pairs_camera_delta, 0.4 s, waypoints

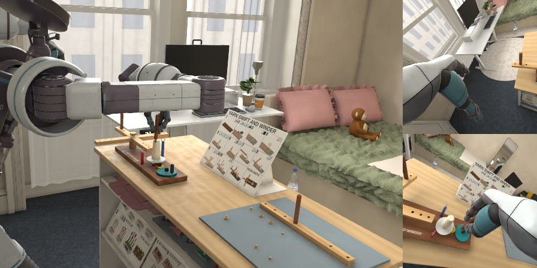R -196 -33 1861, -6 95 29, 92 -6 38, 5, tips 21 44 153, 34 68 154, 9 70 155. L -710 -302 2098, -7 95 29, -19 27 -94, 119, tips 21 14 152, 30 -130 154, 6 -130 154. Base. Camera 755, 7 -95 -29

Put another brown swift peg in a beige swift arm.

R: position x=-125 y=-21 z=+90 rotation rx=+0.6 ry=-6.3 rz=-1.7 grip=-5 thumb thumb_x=+0 thumb_y=+9 thumb_z=-3 index index_x=-1 index_y=-5 index_z=-2 middle middle_x=+0 middle_y=-5 middle_z=-2 | L: position x=+0 y=+0 z=+0 rotation rx=+0.0 ry=+0.1 rz=-0.2 | base forward=+0 left=+0 turn_left=+0.0
